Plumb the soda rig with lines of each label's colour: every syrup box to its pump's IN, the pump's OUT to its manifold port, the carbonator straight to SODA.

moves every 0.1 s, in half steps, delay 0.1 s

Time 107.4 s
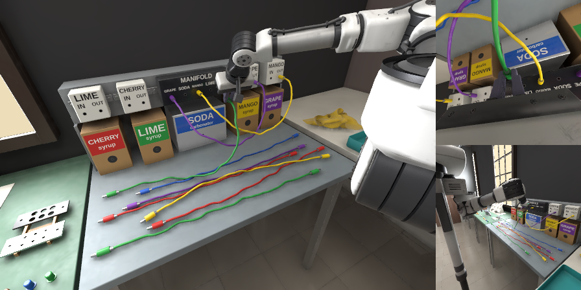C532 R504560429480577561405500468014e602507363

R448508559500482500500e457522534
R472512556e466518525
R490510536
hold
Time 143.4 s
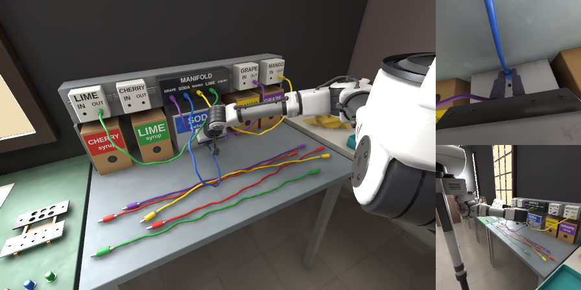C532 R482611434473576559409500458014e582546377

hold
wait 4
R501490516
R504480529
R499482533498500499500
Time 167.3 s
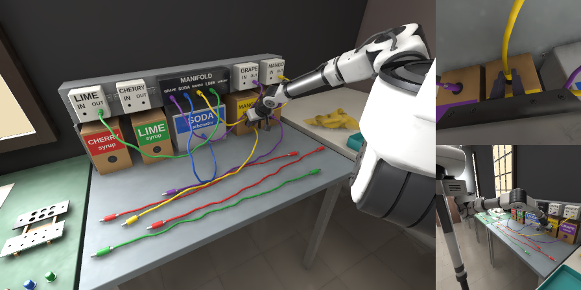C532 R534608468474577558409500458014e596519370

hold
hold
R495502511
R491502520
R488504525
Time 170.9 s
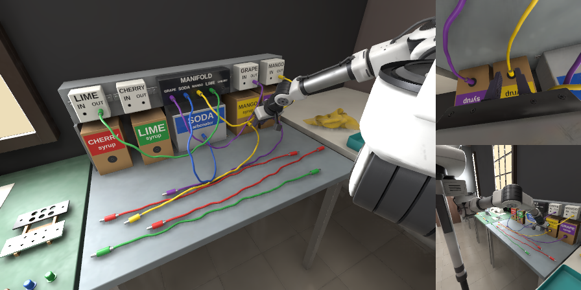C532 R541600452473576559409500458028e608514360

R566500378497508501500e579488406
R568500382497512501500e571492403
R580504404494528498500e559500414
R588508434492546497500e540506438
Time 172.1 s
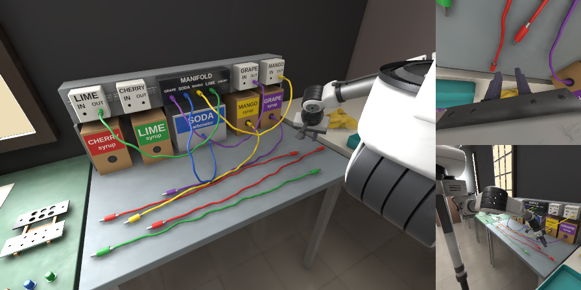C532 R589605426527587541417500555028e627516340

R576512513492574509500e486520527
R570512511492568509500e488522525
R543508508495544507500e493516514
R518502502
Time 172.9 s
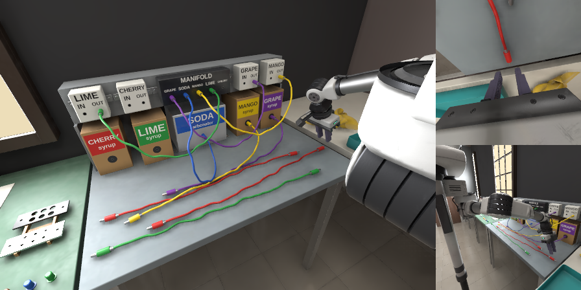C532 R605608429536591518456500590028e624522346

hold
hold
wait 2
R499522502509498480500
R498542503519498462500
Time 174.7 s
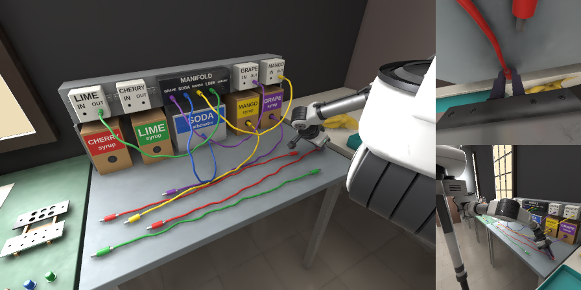C532 R604617429557576530453500589014e619528354

R460400485500476500500
R437402486500464500500
R419404491499458502500e511454466
R405408493497452501500e518488471
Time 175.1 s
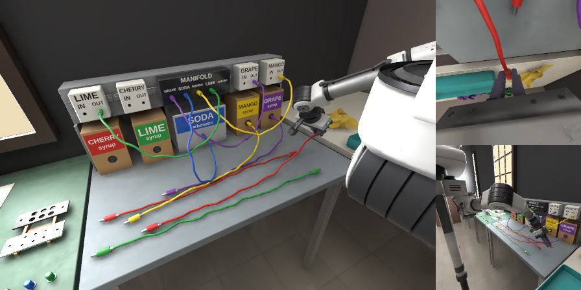C532 R597600427552576538441500581014e621513347

R399412496498450499500e515496479
R392418499500446500500e506494487
R386420500500444500500e503500495
R382428502500442500500e498500503
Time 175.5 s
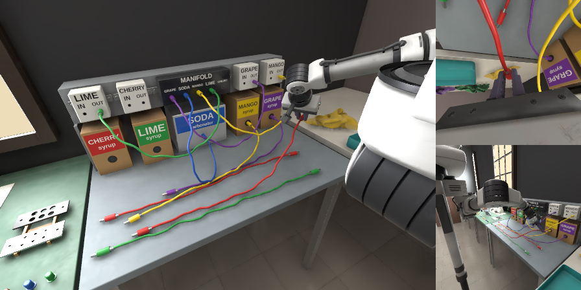C532 R574580426533577555414500551014e623510342

R377434506500442500500e485488514
R372442510500442500500e477482523
R369450515499442502500e471488531
R368460524499442502500e463498543
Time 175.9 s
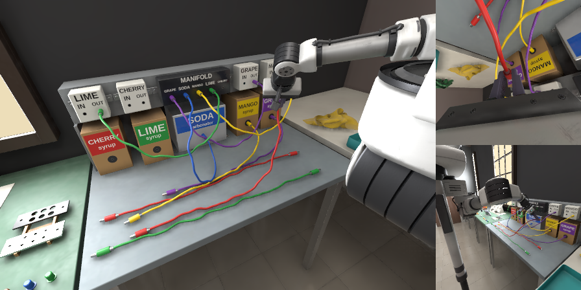C532 R548567427509577564401501513014e621508345

R368468531499442502500e459504549
R370480535502446501500e453512555
R376486539502450501500e449518557
R397496544500460500500e448522554
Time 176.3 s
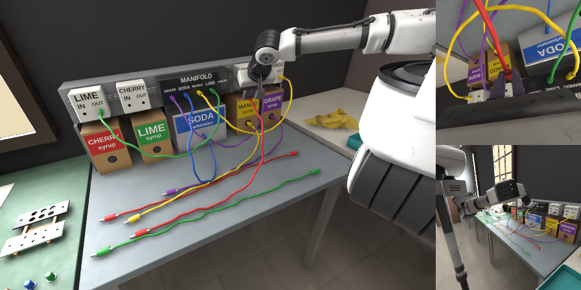C532 R522561433484577562403500475014e612509354

R422502551499472502500e450520548
R451510554499486502500
R474510552
R491508535
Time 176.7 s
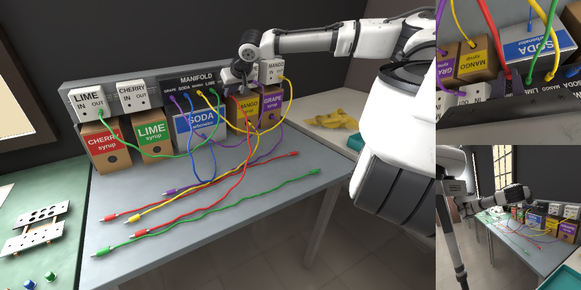C532 R508561443473577558409500458014e602513364

hold
hold
hold
R500500500
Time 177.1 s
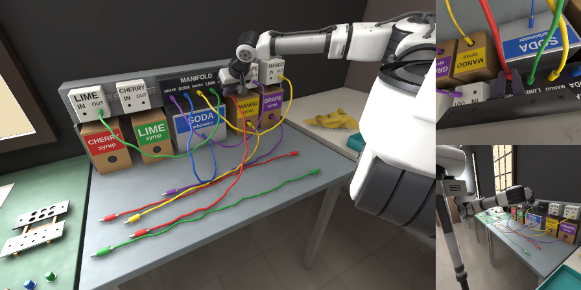C532 R507562446473577558409500458014e600514367

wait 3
R501488516
R501480530
R496482534
R491494528e482494509
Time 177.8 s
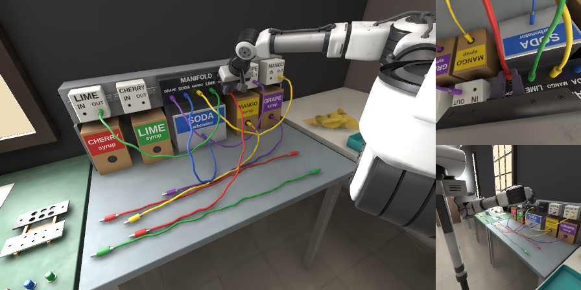C532 R507560449473577558409500459014e599514367

R489498524e480498511
R491500523e483502510
R494500515
hold
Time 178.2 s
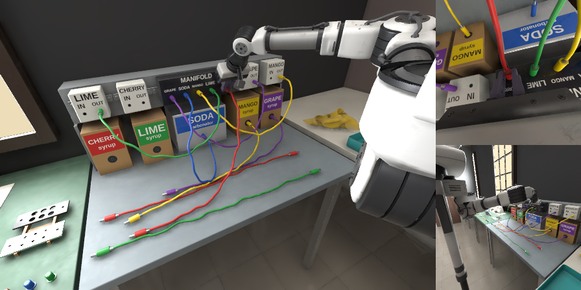C532 R505559454473577558409500459014e595514369

hold
hold
hold
R494502513
R491504520
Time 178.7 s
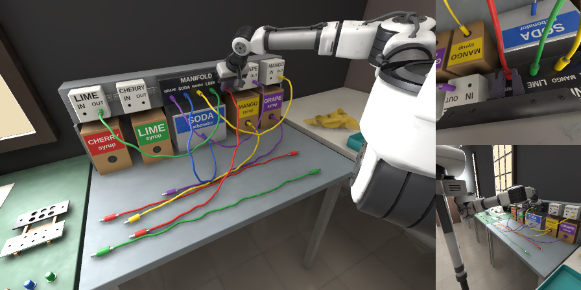C532 R505559454473577558409500458014e594514370

R488504525
R486506531
R489504527498500499500
R489500527497500498500
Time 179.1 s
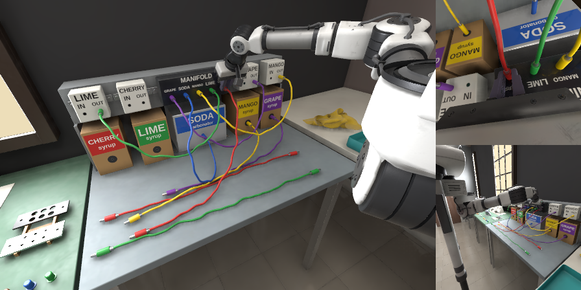C532 R504559456474578557409500459015e592515371

R488500525498500499500
hold
hold
R495500511511500505500
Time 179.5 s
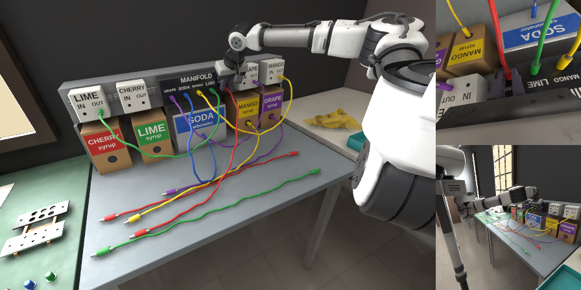C532 R504559456476581553409500458014e590515372

R500500500514500507500e526498486
R501500496513500506500
hold
hold
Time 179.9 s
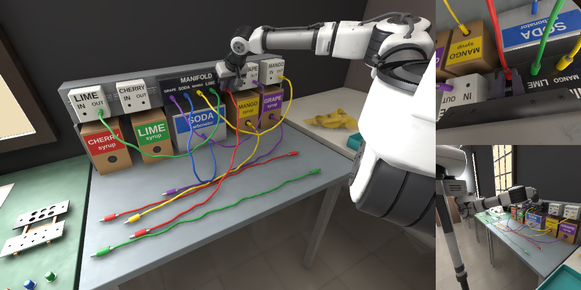C532 R504559456474578557409500458014e593514371

R499498497502500501514
hold
R499498497
hold
hold
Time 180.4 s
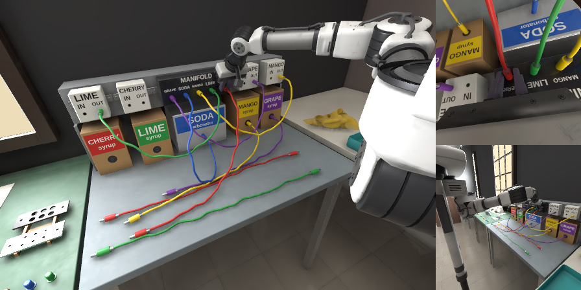C532 R504559456474577558409500458028e593514370

hold
hold
hold
R506474480500498500500
R509450455500494500500
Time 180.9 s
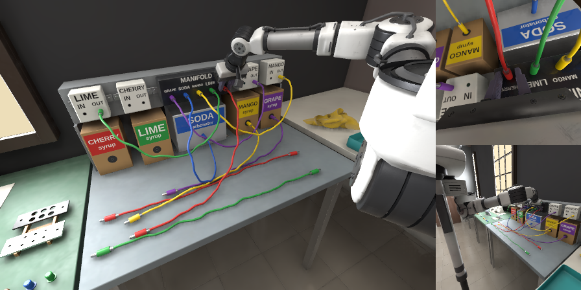C532 R505559456473577558409500458028e594514370

R493448425498486499500e529466471
R471468405497474498500e523476477
R446490391493464495500e515488486
R438502382493458495500e509500494
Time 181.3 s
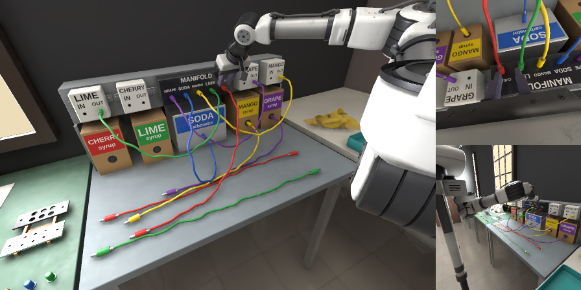C532 R503550442469577555413500450028e599509366

R431510378493456495500e499504502
R432516376492456494500e493506507
R431522378493456493500e483510515
R430526379495454494500e478512519
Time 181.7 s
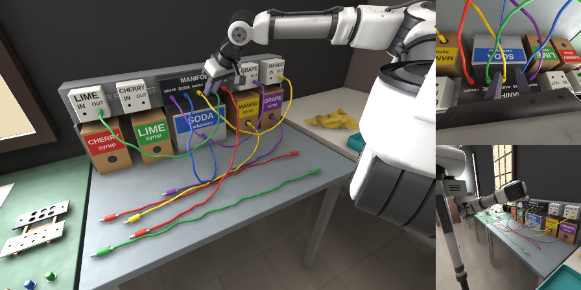C532 R490552418457581541431500427028e599509365

R430534382495454494500e470514523
R431542385495456494500e459516528
R433552389496458492500e451520532
R432558393497458493500e443520534
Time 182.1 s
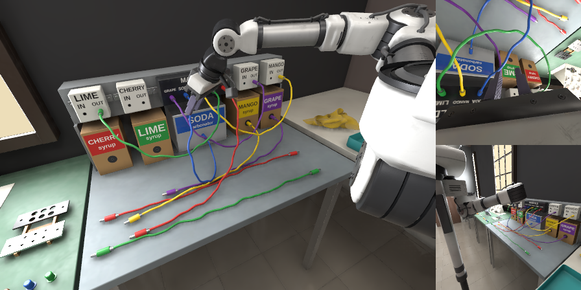C532 R476558394451584524457500410028e593512370

R435564397497458493500e435526535
R435568400497458493500e427530535
R437574404497460493500e421534534
R441580406497462493500e415534529
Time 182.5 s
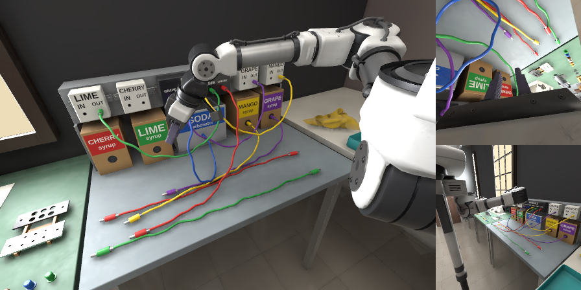C532 R462571373451587508485500401028e580517376

R443584410500464493500e410536526
R443584410500464493500e403540521
R444584411502464494500e402542516
R446586412502464494500e399544509
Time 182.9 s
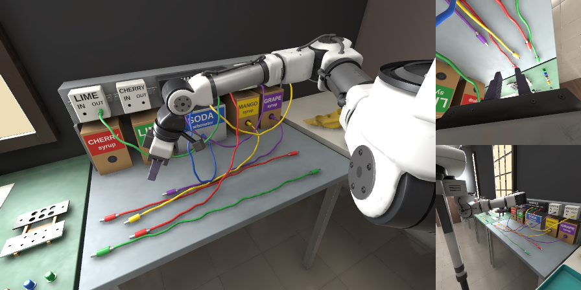C532 R450588355455589495511500401028e562524382

R445586414502464494500e398548503
R449580419501466496500e401544496
R466552447499478497500
R487522479
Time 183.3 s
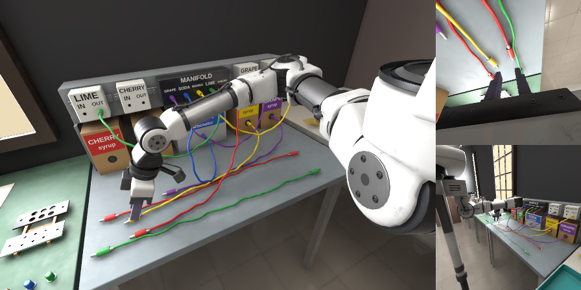C532 R439605337462591485536500407028e541533382

hold
R502498501500500500500
hold
hold
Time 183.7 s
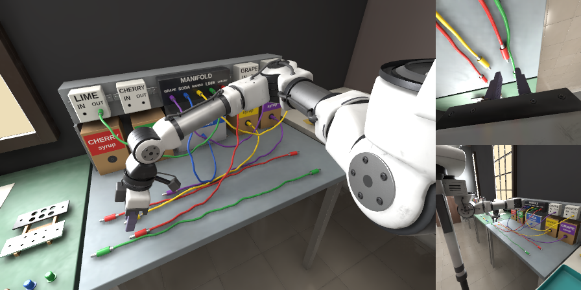C532 R438608334463591484539500408028e538535382

hold
R477518494492498519482
R457536488485498536472
R456548487483498539500
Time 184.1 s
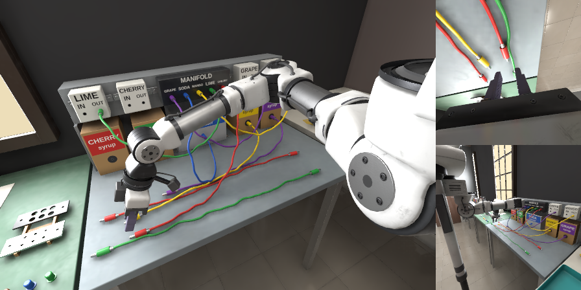C532 R436608334459590482540500408028e539537382

R466544489487498530500
R481542492493498517500e512552493
R492538497497500508524e503530495
R498524499
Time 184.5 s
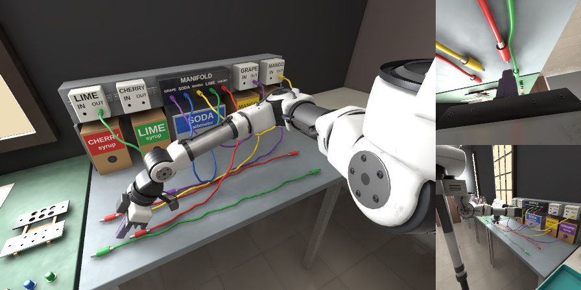C532 R429618332442577474541500409000e544553381

hold
hold
hold
hold
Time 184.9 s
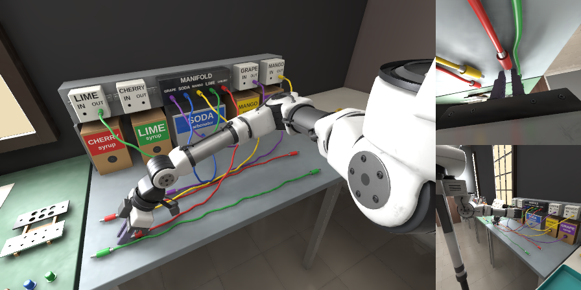C532 R429621332441577474541500409013e544555381

hold
hold
R518500505
R536500508
